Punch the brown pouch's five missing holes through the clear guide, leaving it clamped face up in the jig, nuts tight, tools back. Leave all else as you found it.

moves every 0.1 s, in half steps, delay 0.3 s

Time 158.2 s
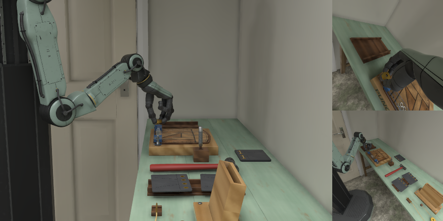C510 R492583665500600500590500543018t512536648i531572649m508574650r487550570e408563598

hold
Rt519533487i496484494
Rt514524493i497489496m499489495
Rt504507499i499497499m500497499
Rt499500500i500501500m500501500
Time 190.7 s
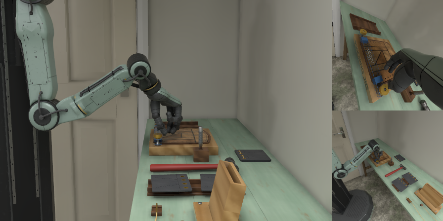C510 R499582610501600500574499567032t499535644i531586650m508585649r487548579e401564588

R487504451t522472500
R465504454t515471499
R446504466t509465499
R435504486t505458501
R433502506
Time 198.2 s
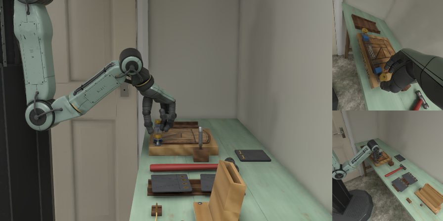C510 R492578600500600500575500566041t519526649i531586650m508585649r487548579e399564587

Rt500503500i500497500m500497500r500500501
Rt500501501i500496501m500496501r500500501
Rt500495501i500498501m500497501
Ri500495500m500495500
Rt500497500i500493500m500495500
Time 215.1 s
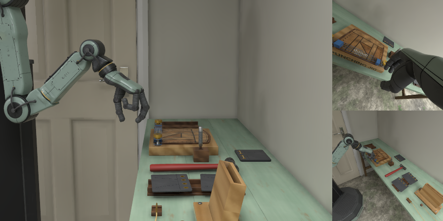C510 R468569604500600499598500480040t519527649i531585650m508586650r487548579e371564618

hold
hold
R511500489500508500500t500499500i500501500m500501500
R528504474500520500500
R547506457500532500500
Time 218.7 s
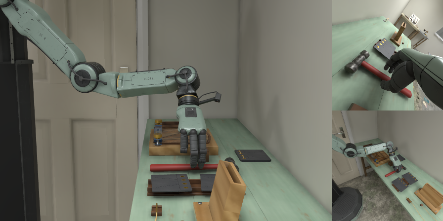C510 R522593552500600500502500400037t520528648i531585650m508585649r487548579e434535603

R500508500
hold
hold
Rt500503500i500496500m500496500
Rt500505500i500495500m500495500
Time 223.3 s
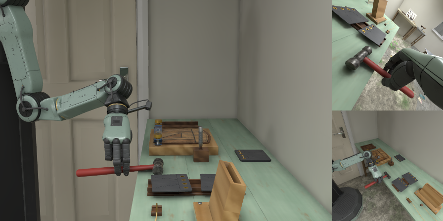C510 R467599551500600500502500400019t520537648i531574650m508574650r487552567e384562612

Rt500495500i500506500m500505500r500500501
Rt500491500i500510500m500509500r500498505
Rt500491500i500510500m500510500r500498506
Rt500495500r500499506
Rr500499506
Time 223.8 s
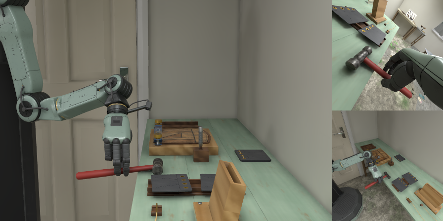C510 R467599551500600500502500400027t520532648i531578650m508578650r487552568e384562612

Rr500499506
Rr500498505
hold
hold
R500484500t500503500i500497500m500496500
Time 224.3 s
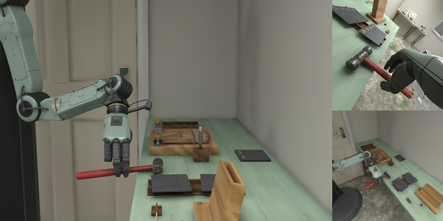C510 R467599551500600500502500400042t519526648i531586650m508587650r487549578e384562612

R500466500t500504500i500496500m500495500
R502444500i500496500
R506426502500496500500t500501500i499499500m500499500
R521420511500486500500t500507499i499497499m500497499r500501498
R541424521500472500500t500501500i500499500m500499500r500501500
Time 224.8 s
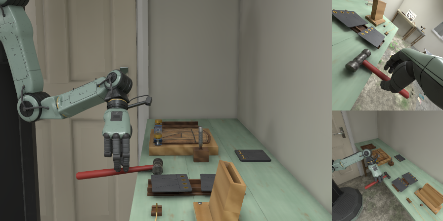C510 R467593551500600500502500400036t520529648i531583650m508583650r487548580e385561612

R568440535502452502500t500503500i500498500m500498500
R591460546502436502500t501508499i500496500m500496499r500500498
R605474551500430500500t500499500i500501500m500501500r500499501
R607480553500428498500t500496501
R607480555500426498500t499494501
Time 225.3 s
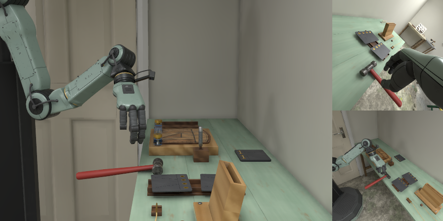C510 R476575556500600500524500403030t520532648i531581650m508581650r487549579e393559610

R605482553502426498500
R599484549502430498500
R589486544502438498500
R570488535502452496500
R550490525502466496500
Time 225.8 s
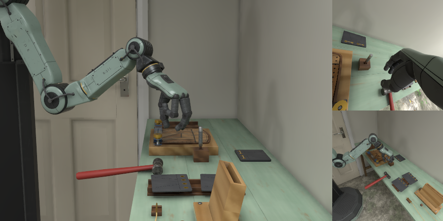C510 R508568572499600499584501446032t519531649i531582650m508581650r487548580e407553607

R531496516502478498500
R516500507500488498500
R506500502
hold
hold
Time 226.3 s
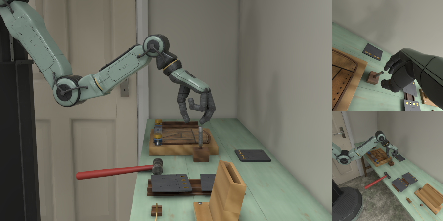C510 R523566580499600499598501480033t519531649i531582650m508582650r487548580e419546604

hold
R510504507
R519510513t500502500m500499500
R517526513i500501500m501500500
R511546509t500505499i500499500m500498500r500501498
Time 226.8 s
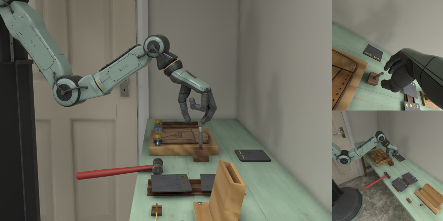C510 R524566580500600499598500481033t519530649i531582650m508582650r487548580e419546603

R506560502t500501500i500500501m500499500r500501500
R502564500t500501500i500496500m500497500
R500552500t500502500i500495500m500496500r500500501
R500534500t500500501i500497500m500499500
R498522500t500503500i500499500m500499500r500500499
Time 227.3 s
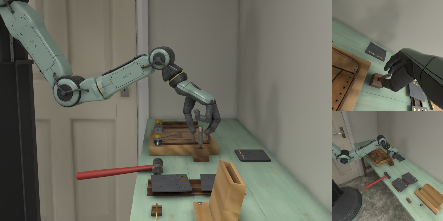C510 R527577582500600500598500481029t520534648i531582650m508580650r487549579e419547605

R498516500t500499500i500499500m500499500r500499500
R500514500t500501500m500499500
R500512500t500504499i500497499m500498499r500500499
R500508500t500501500i500499500m500499500r500501500
Rt500501500
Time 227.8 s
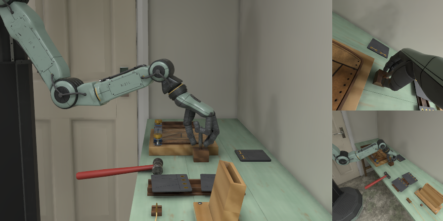C510 R527585582500600499598500481024t520535649i531578650m508577650r487548580e416549606

Rt500504499i500498500m500498500r500500499
Rt500501500i500498500m500498500r500499500
Rt500503500i500495500m500496500
Rm500496501r500500501
Rt500503500i500495500m500496500
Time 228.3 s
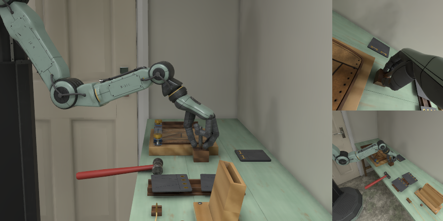C510 R527587582500600499598500481018t520539648i531575650m508575649r487549579e416549606

Rt500503500i500495500m500495500
Rt500503500i500495500m500495500
Rt500503500i500495500m500495500
Rt500498501i500495500m500501500
Rt500501500i500499500m500498499
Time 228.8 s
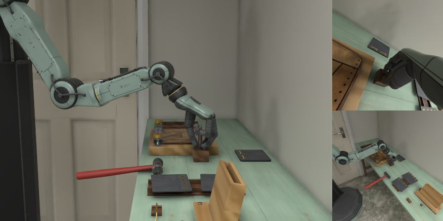C510 R527587582500600499598500481008t520542648i531568650m508569650r487548580e416549606

Rt500506498i499499499m500496498r500500498
Rt500509497i499498498m499494498r500500496
Rt500506498i499499499m499496498
Rt500506498i500497499m500495498r500500496
Rm500495498r500500497
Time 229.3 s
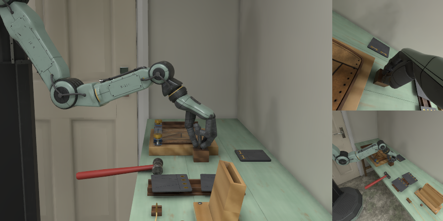C510 R527587582500600499598500481004t520543648i530564650m508567650r487549579e416549606

Rt499505499r500500497
Rr500501497
hold
R500496500r500501497
R500484500
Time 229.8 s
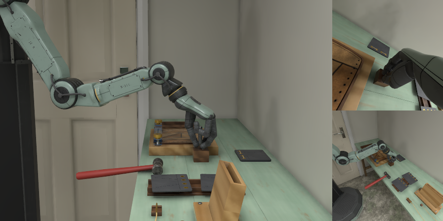C510 R527587582500600499598500481003t520543648i531563649m508567650r487549573e416549606

R500468500i499499500r500501497
R498456500
R498446500
R498438504t499507498i500498499m500495498r500501499
R493436514t499508498i500497499m500494498
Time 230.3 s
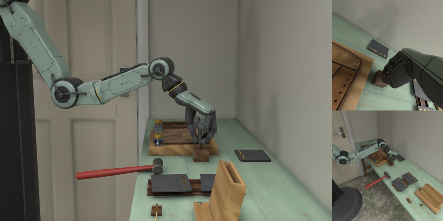C510 R527582582500600499598499481003t520543648i530563649m508567650r487550569e416548606

R475452540t499509497m500494497
R457476571i499497499m499493497
R444492593
R437500602
R433504604
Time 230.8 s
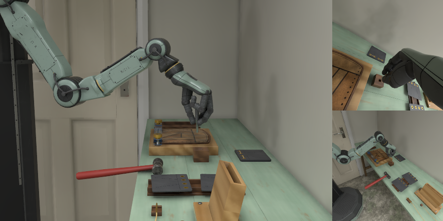C510 R523568589501600499598499480002t520544648i531563649m508567650r487551567e418548607

R435504604502500502500
R435504606
R435504604
R440504596
R448506585
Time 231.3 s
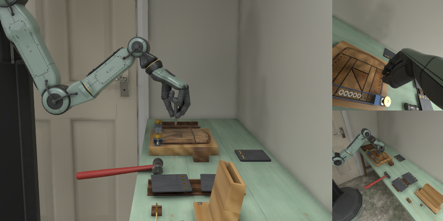C510 R508567614501600499598499480002t520544648i530563649m508567650r487551567e404556618

R464516560
R478524537
R489526517
R496522506
R500512500m500492496
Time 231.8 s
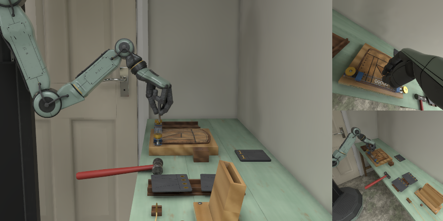C510 R492570638501600499598499480002t520544648i530563649m508567650r487551567e392560625

R500504500
hold
hold
hold
R500504500t498508497
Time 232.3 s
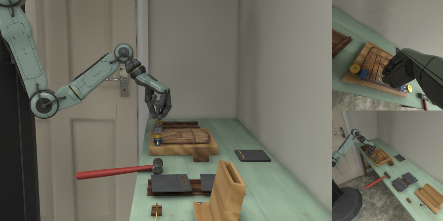C510 R492573640500600500598500480002t520544648i530563649m508566650r487551567e389561625

R500508500
R500512500
R500512500
R500510500
R500510500
R500510500
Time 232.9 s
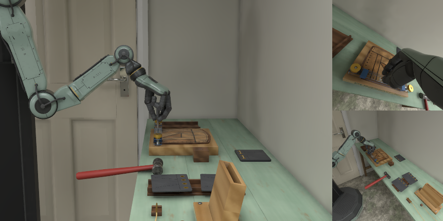C510 R491576640500600500598500480002t520544648i530562649m508566650r487551567e388561625

R500510500
R500510500
R498510500
R498510500
R500508500
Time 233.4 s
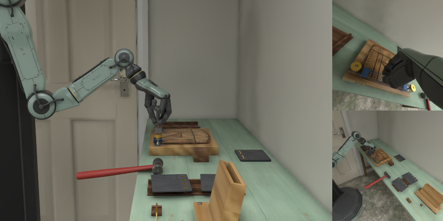C510 R492579640500600500598500480002t520544648i530562649m508566650r487551567e387561625

hold
hold
Rt498508498i500499500
Rt499504499m500496498
Rt500500499i500500499m500500501
Rt500499500i500501500m500501500
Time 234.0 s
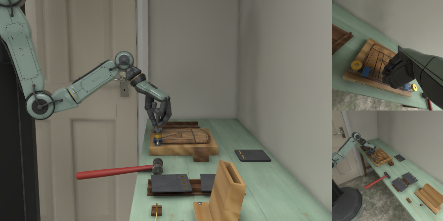C510 R492581640500600500598500480002t520544648i530562649m508566650r487551567e386561625

hold
Rt500499500i500502500m500501499
Rt500499500i500502500m500501500
Rt500495500i500507500m500506500r500499501
Rt500491500i500513500m500512499r500498506
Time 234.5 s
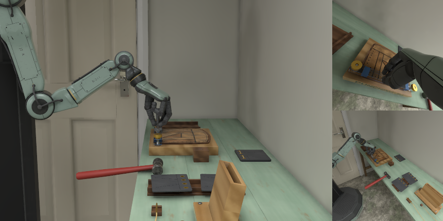C510 R492581640500600500598500480005t520542648i531564649m508568650r487551567e386561625

Rt500490500i500514500m500512499r500497508
Ri500510501m500507500r500498508
Rt500498501r500499506
Rr500500504
R498490500t500501500
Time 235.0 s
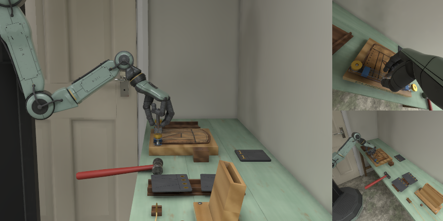C510 R492581640500600500598500480028t520532648i531578649m508580649r487549574e386561625

R498474500
R500450500
R500428500
R501426486502504502500
R502440466504510504500
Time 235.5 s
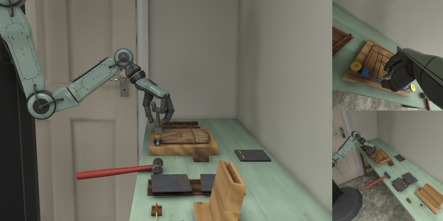C510 R491577640500600500598500480030t520532649i531581650m508581650r487548579e387561625

R502472434510520507500
R500512404515532509500
R493534387517536509500
R488538385518538507500
R481538387518540507500
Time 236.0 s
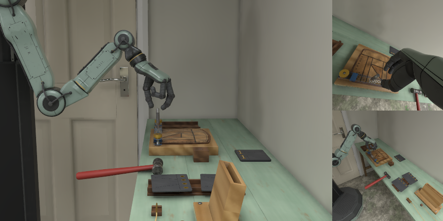C510 R492562632498600504596503472030t520532648i531581650m508581650r487548579e396559624

R475538390518540507500
R469536392520540505500
R463536393520540505500
R457534397518540505500
R452534403518540503500
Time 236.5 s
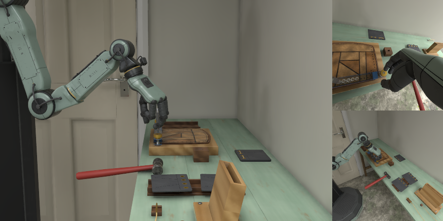C510 R487573599496596527576520439030t520532648i531581650m508581650r487548579e393560615

R448532406520540503500
R444532408520542503500
R440530412518542501500
R433530417518542499500
R435528426518540499500
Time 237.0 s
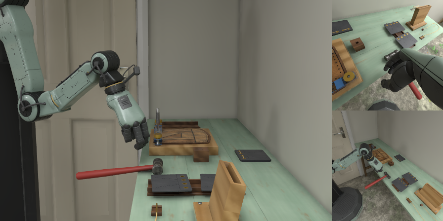C510 R474582572507589546547537420030t520532648i531581650m508581650r487548579e387561607

R438526436518536499500
R447520448514530501500
R460514465510522501500
R475508478506514500500
R487504489502508500500
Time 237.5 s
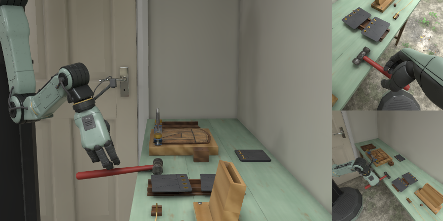C510 R457590551527579556516553417030t520532648i531581650m508581650r487548579e379561604

R494502494500504500500
hold
R500500500
hold
hold
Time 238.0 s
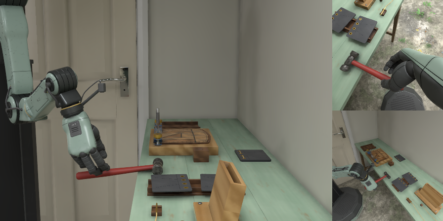C510 R453591546533576556508557418030t520532648i531581650m508581650r487548579e377562603

Rt507503501i501507501m500501500
Rt535518496i502527501m500517505r500499510
Rt557541481i503561489m500557502r498513543
Rt553561461i502572474m499577489r493565563
Rt521568449i501559467m497579467r491616531
Rt491555456i501531476r493610490
Rt486530475i500509491m498517486r498551481
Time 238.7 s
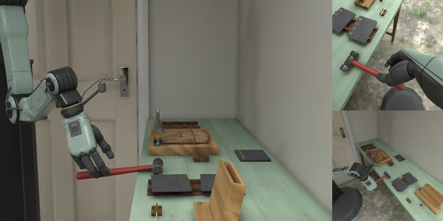C510 R453591547533576556508557418036t543541648i532599652m508592654r487547586e377562603

Rt494511490i500496503m500499500r500513489
Rt499501500i498475515m500484512r501495503
Rt504496504i497450515m500458517r502476511
Rt502494506i497442502m501438508r504447512
Rt505494505i498456491m501442495r504443502
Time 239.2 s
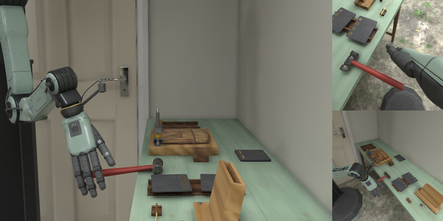C510 R453591546533576556508557418032t573623588i534668620m506679627r478665625e377562603

Rt503496503i499479491r502459493
Rt503497501
Rt501498501m500496498r500493496
Rr500496497
R502506506
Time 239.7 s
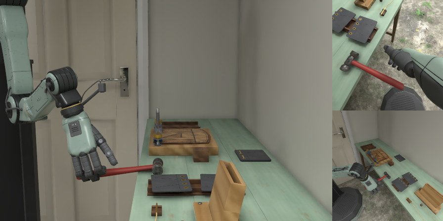C510 R453591547533576556508557418000t578616594i530599626m507605635r482603632e377562603

R507518514r500499499
R514532527500502500500
R519546539
R519550543
R519544541500502500500
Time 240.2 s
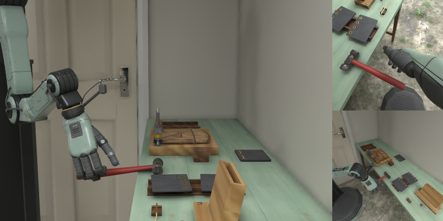C510 R453593548533576556508557418000t579614595i530597626m507601633r482594627e377562604

R516534533
R510524525i500498500m500499500r500499499
R507516518i499487494m500486493r501487493
R505510514i499485492m500483491r501484491
R505508512i500486491m500484490r501484490
